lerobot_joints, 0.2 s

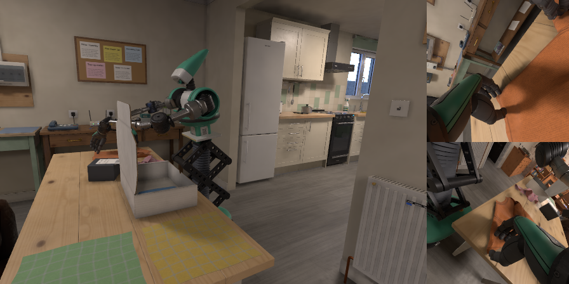R joints 73 60 -78 105 110 -67 -69, 417 -157 822, -1 0 -100, -25 97 0, 33, tips 15 23 124, 21 71 125, 4 71 125, -12 71 122, -28 73 109. L joints 74 3 -65 50 75 -54 -62, 643 -85 822, 34 2 -94, -1 100 2, 34, tips 15 -23 124, 21 -71 126, 4 -72 125, -13 -72 121, -28 -74 109. Torso joints 220. Base. Camera 679 1510 1205, -46 -86 -21, -88 46 3
{"right_j1.pos": 72.6, "right_j2.pos": 60.5, "right_j3.pos": -78.2, "right_j4.pos": 105.4, "right_j5.pos": 109.5, "right_j6.pos": -66.8, "right_j7.pos": -69.5, "right_grip.pos": 35, "right_thumb_x.pos": 15.1, "right_thumb_y.pos": 22.5, "right_thumb_z.pos": 124.5, "right_index_x.pos": 21.1, "right_index_y.pos": 71.0, "right_index_z.pos": 125.3, "right_middle_x.pos": 3.9, "right_middle_y.pos": 70.9, "right_middle_z.pos": 125.3, "right_ring_x.pos": -12.5, "right_ring_y.pos": 71.3, "right_ring_z.pos": 121.6, "right_little_x.pos": -27.7, "right_little_y.pos": 73.4, "right_little_z.pos": 109.0, "left_j1.pos": 74.4, "left_j2.pos": 3.4, "left_j3.pos": -65.4, "left_j4.pos": 49.9, "left_j5.pos": 75.5, "left_j6.pos": -54.1, "left_j7.pos": -61.7, "left_grip.pos": 35, "left_thumb_x.pos": 15.2, "left_thumb_y.pos": -22.7, "left_thumb_z.pos": 124.4, "left_index_x.pos": 20.9, "left_index_y.pos": -70.8, "left_index_z.pos": 125.6, "left_middle_x.pos": 3.7, "left_middle_y.pos": -71.6, "left_middle_z.pos": 125.4, "left_ring_x.pos": -12.5, "left_ring_y.pos": -71.6, "left_ring_z.pos": 121.3, "left_little_x.pos": -27.5, "left_little_y.pos": -73.6, "left_little_z.pos": 109.2, "t1.pos": 219.9, "forward.pos": 0.0, "left.pos": 0.0, "turn_left.pos": 0.0}

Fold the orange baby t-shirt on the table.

{"right_j1.pos": 72.4, "right_j2.pos": 60.4, "right_j3.pos": -78.2, "right_j4.pos": 105.3, "right_j5.pos": 109.5, "right_j6.pos": -66.6, "right_j7.pos": -69.6, "right_grip.pos": 35, "right_thumb_x.pos": 15.0, "right_thumb_y.pos": 22.6, "right_thumb_z.pos": 124.5, "right_index_x.pos": 21.1, "right_index_y.pos": 71.0, "right_index_z.pos": 125.3, "right_middle_x.pos": 4.0, "right_middle_y.pos": 71.4, "right_middle_z.pos": 125.5, "right_ring_x.pos": -13.2, "right_ring_y.pos": 70.6, "right_ring_z.pos": 122.1, "right_little_x.pos": -27.7, "right_little_y.pos": 73.4, "right_little_z.pos": 109.0, "left_j1.pos": 74.3, "left_j2.pos": 3.3, "left_j3.pos": -65.4, "left_j4.pos": 49.7, "left_j5.pos": 75.5, "left_j6.pos": -54.0, "left_j7.pos": -61.8, "left_grip.pos": 35, "left_thumb_x.pos": 15.4, "left_thumb_y.pos": -22.7, "left_thumb_z.pos": 124.4, "left_index_x.pos": 20.9, "left_index_y.pos": -70.7, "left_index_z.pos": 125.7, "left_middle_x.pos": 3.7, "left_middle_y.pos": -71.5, "left_middle_z.pos": 125.4, "left_ring_x.pos": -12.6, "left_ring_y.pos": -71.6, "left_ring_z.pos": 121.3, "left_little_x.pos": -27.0, "left_little_y.pos": -73.7, "left_little_z.pos": 109.2, "t1.pos": 219.9, "forward.pos": -0.2, "left.pos": 0.0, "turn_left.pos": 0.0}
